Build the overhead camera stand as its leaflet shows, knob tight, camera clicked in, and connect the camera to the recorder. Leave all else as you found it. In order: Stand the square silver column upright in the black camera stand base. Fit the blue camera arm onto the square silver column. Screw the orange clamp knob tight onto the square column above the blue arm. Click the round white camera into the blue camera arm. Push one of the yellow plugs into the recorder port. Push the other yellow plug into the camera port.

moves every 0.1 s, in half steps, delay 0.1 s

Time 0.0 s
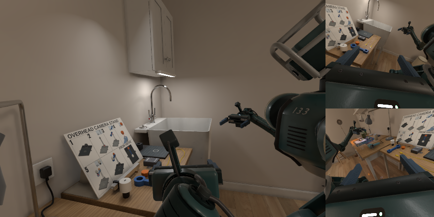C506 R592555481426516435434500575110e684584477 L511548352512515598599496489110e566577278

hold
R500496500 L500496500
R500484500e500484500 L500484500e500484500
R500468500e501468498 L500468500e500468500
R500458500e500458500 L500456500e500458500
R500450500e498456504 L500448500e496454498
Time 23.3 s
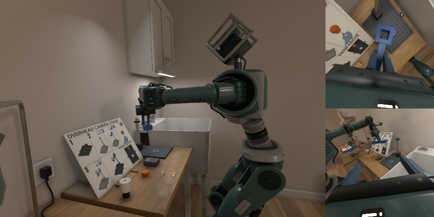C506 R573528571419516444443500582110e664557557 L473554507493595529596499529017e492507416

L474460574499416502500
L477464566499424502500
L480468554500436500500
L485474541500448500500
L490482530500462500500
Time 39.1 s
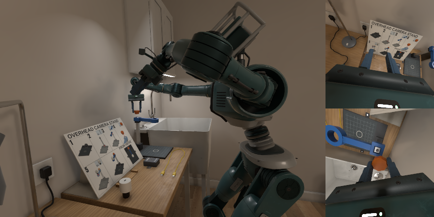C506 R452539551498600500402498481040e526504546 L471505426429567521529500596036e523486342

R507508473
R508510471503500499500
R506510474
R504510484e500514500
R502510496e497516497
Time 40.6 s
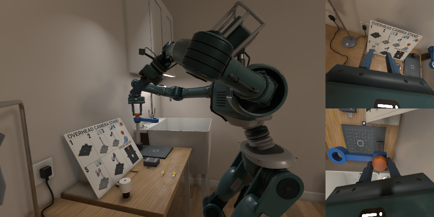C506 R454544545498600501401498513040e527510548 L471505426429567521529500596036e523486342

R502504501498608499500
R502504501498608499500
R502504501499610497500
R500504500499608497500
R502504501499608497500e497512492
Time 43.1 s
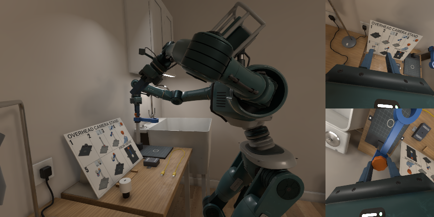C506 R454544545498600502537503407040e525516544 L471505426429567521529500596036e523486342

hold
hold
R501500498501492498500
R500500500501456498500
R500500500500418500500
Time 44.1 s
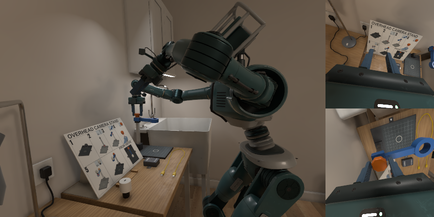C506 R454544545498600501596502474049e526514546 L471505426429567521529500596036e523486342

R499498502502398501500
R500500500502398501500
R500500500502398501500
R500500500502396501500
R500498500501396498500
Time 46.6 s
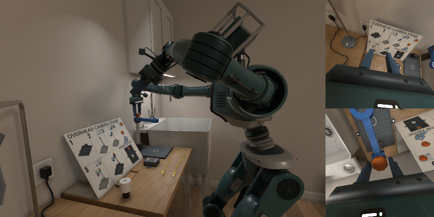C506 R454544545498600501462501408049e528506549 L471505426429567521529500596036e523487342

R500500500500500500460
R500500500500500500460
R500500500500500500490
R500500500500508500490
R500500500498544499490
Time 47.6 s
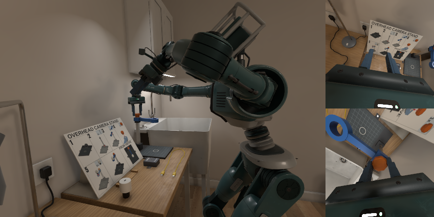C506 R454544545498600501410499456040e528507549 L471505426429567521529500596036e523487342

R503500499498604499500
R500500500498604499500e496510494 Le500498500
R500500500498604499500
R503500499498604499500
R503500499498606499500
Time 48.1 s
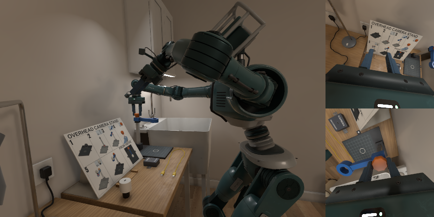C506 R454544545498600501414498551040e527509548 L471505426429567521529500596036e523486342

R502500501498606499500
R500500500498606499500
R500500500498606499500
R502500501498604499500
R502500501498604499500
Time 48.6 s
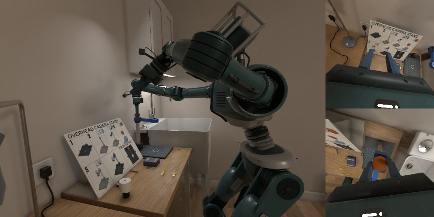C506 R454544545498600501496498600040e527510548 L471505426429567521529500596036e523486342

R500500500498604499500
R501500498498604499500
R501500498498604499500
R501500498498604499500e495510491
R502502501496604498500
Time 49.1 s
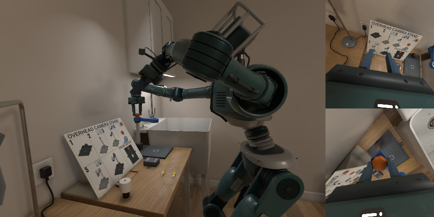C506 R454544545498600502581501558040e527511547 L471505426429567521529500596036e523486342

R502502501496604498500
R500502500498606499500
R501502498498604499500
R501502498498606499500
R500502500498604499500
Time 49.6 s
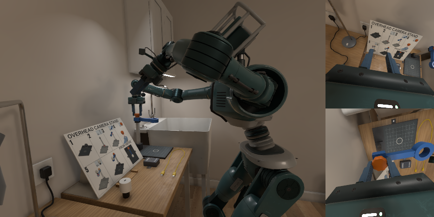C506 R454544545498600502593502464040e526513546 L471505426429567521529500596036e523486342

R500502500498604499500
R502502501498596499500
R502502501498562499500e499512493
hold
hold
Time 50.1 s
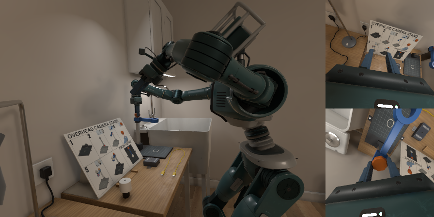C506 R454544545498600501537502407040e526515545 L471505426429567521529500596036e523486342

hold
R500502500500500500510
R500502500499500497509
R500502500499500497500
hold
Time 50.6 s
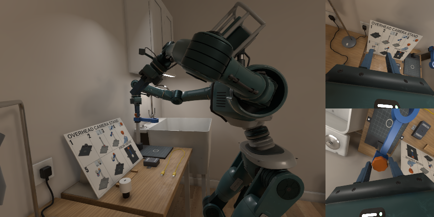C506 R454545545499600501533501406049e525515544 L471505426429567521529500596036e523486342

R501498498500476500500
R500498500502434501500
R500498500502406501500
R500500500500398500500
R500500500500398500500
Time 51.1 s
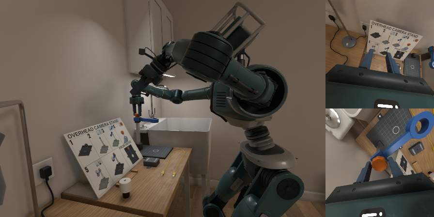C506 R454544545499600501576502435049e526514545 L471505426429567521529500596036e523486342

R500500500502398501500
R500498500502398501500
R500498500500396500500
R499500502500396500500
R499502502502396501500
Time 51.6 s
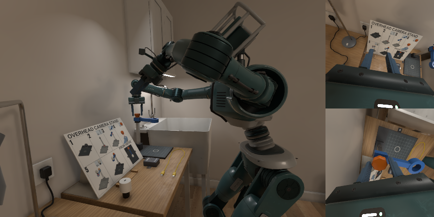C506 R454544545499600501596501527049e526512546 L471505426429567521529500596036e523486342

R500500500502398501500
R501498498502398501500
R500500500503396499500
R500500500501396498500
R498500499500398500500
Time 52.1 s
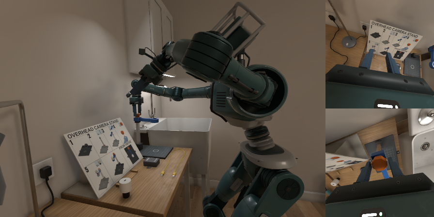C506 R454544545499600502531499595049e527510548 L471505426429567521529500596036e523486342

R500500500500398500500
R500500500502396501500
R500500500502396501500
R500500500500398500500e498500499
R500500500500396500500
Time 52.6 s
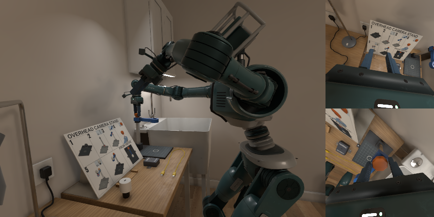C506 R454544545499600501439498579049e527508548 L471505426429567521529500596036e523486342

R500500500503398499500
R499498502503398499500
R500500500500398500500
R500500500500396500500
R500500500502396501500
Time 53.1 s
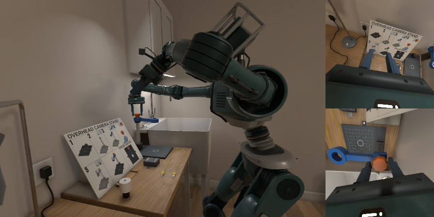C506 R454544545499600501400499503049e527508548 L471505426429567521529500596036e523487342

R500500500502396501500
R500500500501398498500
R500500500501398498500
R499500497502420501500
R500498500500462500500
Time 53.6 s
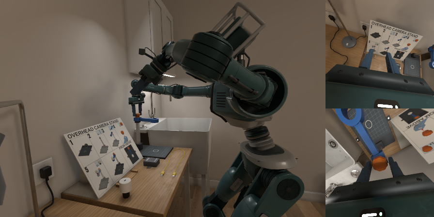C506 R454544545499600501448500414049e528506549 L471505426429567521529500596036e523487342

hold
R500500500500500500500
R500502500500500500460
R500502500500500500460
R500500500500500500460
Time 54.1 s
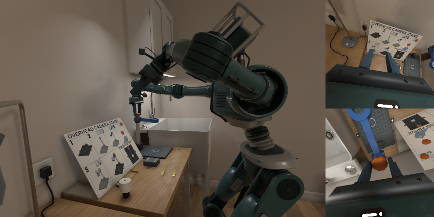C506 R454544545499600501457500410041e528506549 L471505426429567521529500596036e523487342

R500500500500500500490
R500500500500524500490
R500500500500566500490
R500500500500594500500
R500500500500602500500
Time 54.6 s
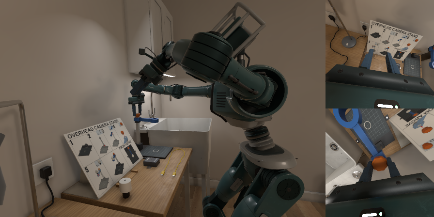C506 R454544545499600501437500422040e528506549 L471505426429567521529500596036e523487342

R500500500500604500500e498510499
R500500500500604500500
R502500501500604500500
R502500501500604500500
R501500503498604499500
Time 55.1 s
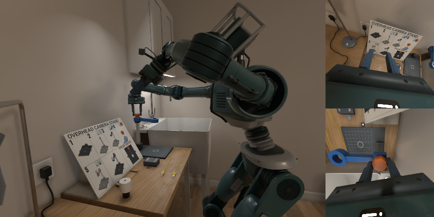C506 R454544545498600501402498518040e528508549 L471505426429567521529500596036e523487342

R502500501499602497500
R502500501499604497500
R503500499499604497500
R503500499499604497500
R503500499499602497500e493508491
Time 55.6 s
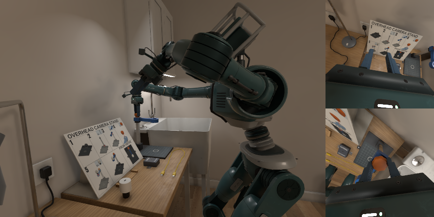C506 R454544545498600501461498592040e527509549 L471505426429567521529500596036e523487342

R502500501499604497500
R502500501498604499500
R503500499498602499500
R501500498498602499500
R500500500498604499500
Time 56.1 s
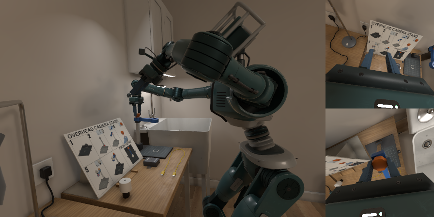C506 R454544545498600501554500584040e527511548 L471505426429567521529500596036e523486342

R500500500498604499500
R500500500498602499500
R501500498498602499500
R503500499498602499500
R502500501498604499500e497512492
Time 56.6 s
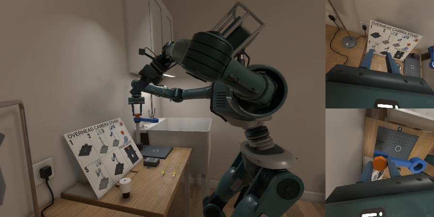C506 R454544545498600501600502501040e527512547 L471505426429567521529500596036e523486342

R502500501496604498500
R500500500496604498500
R501502498498604499500
R501502498498604499500
R501502498498580499500
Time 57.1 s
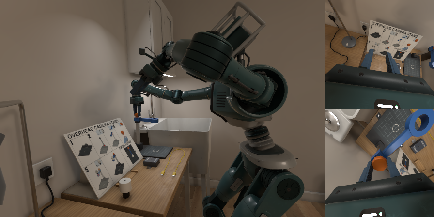C506 R454544545498600502556503417040e526515545 L471505426429567521529500596036e523486342

R500502500499538497500
hold
hold
hold
R502500501498500499510
R502500501498500499509
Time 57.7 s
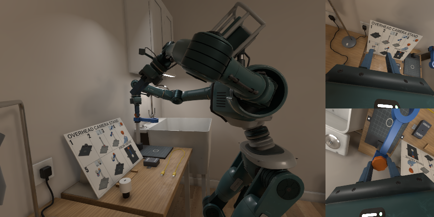C506 R454544545498600502533502405040e525515545 L471505426429567521529500596036e523486342

hold
hold
R501500498500476500500
R500500500500434500500
R500500500503406499500
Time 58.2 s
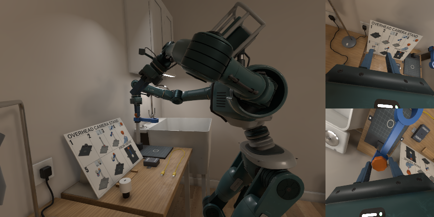C506 R454545545498600501546502411049e526515545 L471505426429567521529500596036e523486342

R500500500502398501500
R500500500500398500500
R500498500500396500500
R500498500502396501500
R500500500502398501500
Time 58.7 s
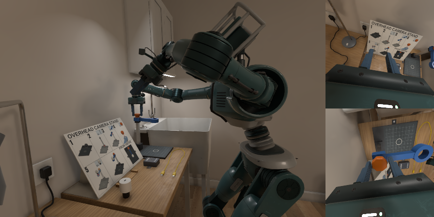C506 R454544545499600501599501487049e526513546 L471505426429567521529500596036e523486342

R500500500502396501500
R500500500502398501500
R500500500503396499500
R500500500503396499500
R498500499500396500500e501502498
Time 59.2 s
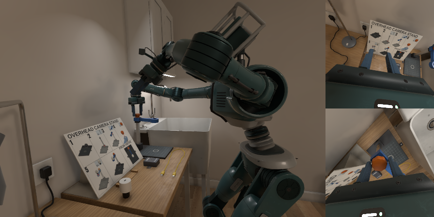C506 R454545545499600502566500575049e527511548 L471505426429567521529500596036e523486342

R500500500500398500500
R500502500500398500500
R500500500502396501500
R500500500502398501500
R500498500503396499500
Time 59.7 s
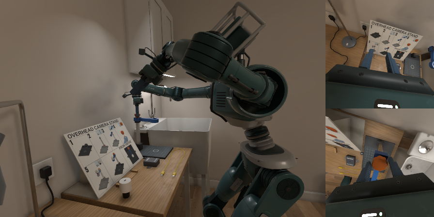C506 R454545545498600501484499599049e527510548 L471505426429567521529500596036e523486342

R499498502501398498500
R500500500500396500500
R500500500500398500500
R500500500502398501500
R498500499502396501500
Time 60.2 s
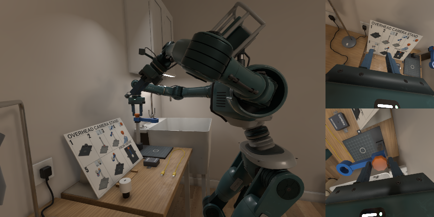C506 R454544545499600501405499532049e527508548 L471505426429567521529500596036e523486342

R500500500501396498500
R500500500501396498500
R500500500502398501500
R500500500502398501500
R500500500500396500500
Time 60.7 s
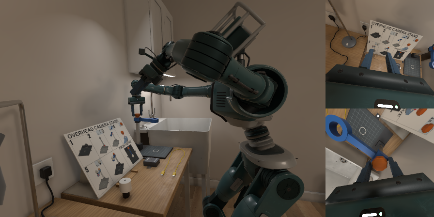C506 R454545545498600501421500439049e528507549 L471505426429567521529500596036e523486342

R500500500500420500500
R500500500500462500500
hold
hold
R500500500500500500460
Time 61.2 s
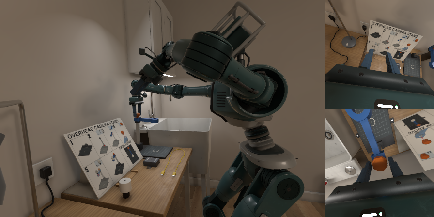C506 R454545545498600501457500410049e528506549 L471505426429567521529500596036e523486342

R500500500500500500460
R500500500500500500460
R500500500500502500490
R500500500500500500490
R500500500500500500490
R500500500500524500500
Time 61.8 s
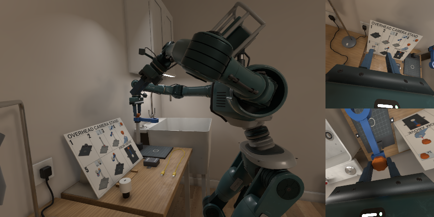C506 R454545545498600501456500410040e528506549 L471505426429567521529500596036e523486342

R500500500500566500500
R500500500500592500500
R500500500500602500500e497510497 Le501500498
R502500501500604500500
R502500501498604499500
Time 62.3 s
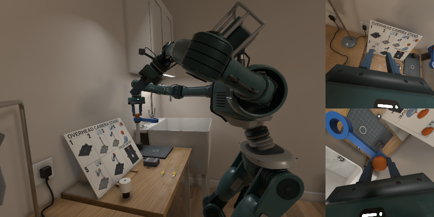C506 R454545545498600501413499451040e528507549 L471505426429567521529500596036e523486342

R501500503498604499500
R502500501499604497500
R503500499499604497500
R503500499499602497500
R502500501499604497500
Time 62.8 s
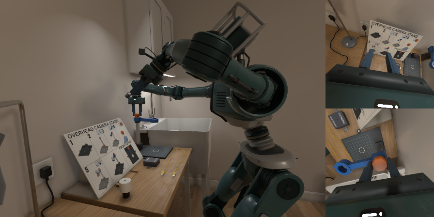C506 R454545545498600501411497546040e528509549 L471505426429567521529500596036e523486342

R503500499499604497500
R503500499499602497500
R503500499496602498500
R502500501496604498500e495512491
R500500500496602498500
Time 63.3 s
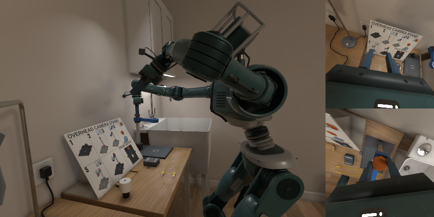C506 R454545545498600502479498598040e527509548 L471505426429567521529500596036e523486342

R501500498498604499500
R501500498498604499500
R501500498498604499500
R501500498498604499500
R500500500498602499500
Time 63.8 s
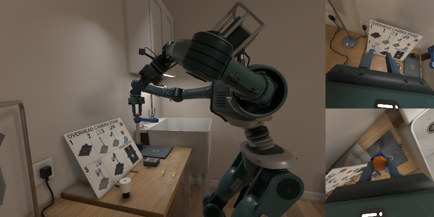C506 R454545545498600501576500565040e527512547 L471505426429567521529500596036e523486342

R502500501498602499500
R502500501498604499500
R502500501498604499500
R500500500498604499500
R500500500498604499500
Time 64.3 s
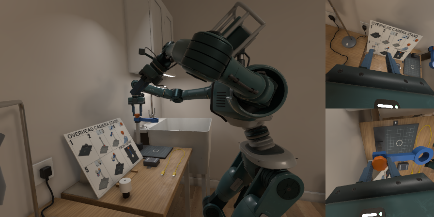C506 R454545545498600501596502473040e526513546 L471505426429567521529500596036e523486342

R502500501498604499500
R503500499498604499500
R501500498498580499500
R501500498501538498500
R500500500501510498500
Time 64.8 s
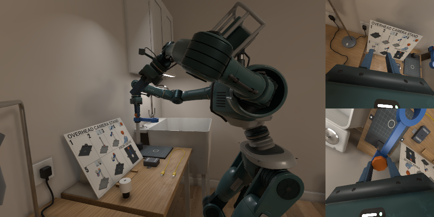C506 R454545545498600501538502407040e526515545 L471505426429567521529500596036e523486342

hold
R502500501
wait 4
R502500501
hold
hold
R502500501501500498510
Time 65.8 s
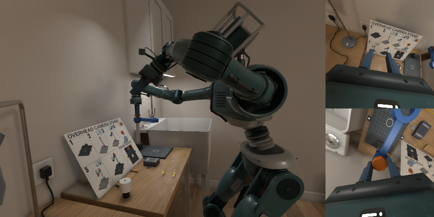C506 R454545545498600501534502406040e526515545 L471505426429567521529500596036e523486342

R502500501501500498509
hold
R500500500
R500500500500476500500
R500500500500436500500e498500499
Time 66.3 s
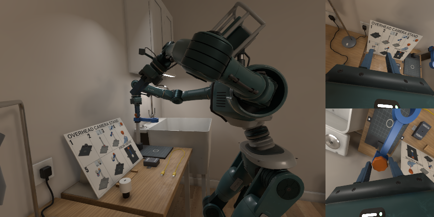C506 R454545545499600502534502406049e526515545 L471505426429567521529500596036e523486342

R500500500500408500500
R500500500500398500500
R500498500502396501500
R500500500502396501500
R500500500503398499500
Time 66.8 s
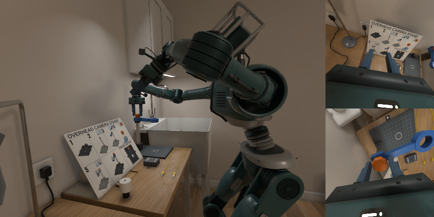C506 R454545545498600501592502460049e526514546 L471505426429567521529500596036e523486342

R500500500503396499500
R500500500500398500500
R500500500500396500500
R500500500500396500500
R500498500502396501500
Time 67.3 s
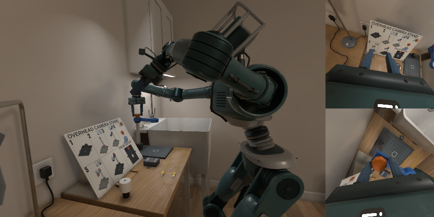C506 R454545545499600501584500554049e527511547 L471505426429567521529500596036e523486342

R500498500502396501500
R500500500502398501500
R500502500500396500500
R500500500501396498500
R500498500503396499500
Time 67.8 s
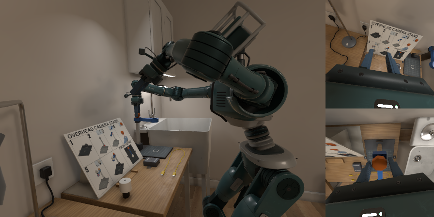C506 R454545545498600501502499600049e527510548 L471505426429567521529500596036e523486342

R500500500502398501500e498504499
R499500502500398500500
R500502500500396500500
R500500500502398501500
R500498500502396501500
